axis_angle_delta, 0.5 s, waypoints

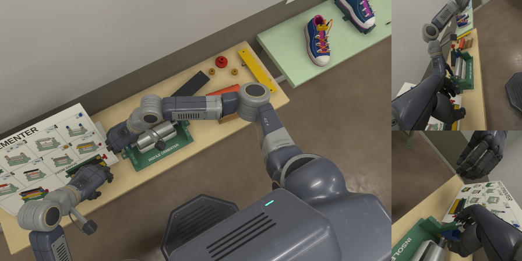R 477 111 956, 15 5 -99, -6 100 4, 42, tips 15 19 124, 21 76 125, 4 76 125, -13 76 122, -27 78 109. L 362 222 1040, 0 0 -100, -51 86 0, 34, tips 15 -22 125, 21 -71 126, 4 -71 126, -12 -72 122, -27 -74 109. Base. Camera 140 46 1908, 26 -18 -95, -49 -87 2

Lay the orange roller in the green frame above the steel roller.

right position: 1.3 -3.2 6.7; rotation: 0.05 0.09 -0.99 13.5; gripper: 5.5; thumb: 0.0 -0.7 0.0; index: 0.0 0.6 0.0; middle: 0.0 0.7 0.0; ring: 0.0 0.6 0.0; little: 0.0 0.6 0.0
left position: 0.0 0.0 0.0; thumb: 0.0 0.0 0.0; index: 0.0 0.0 0.0; middle: 0.0 0.0 0.0; ring: 0.0 0.0 0.0; little: 0.0 0.0 0.0
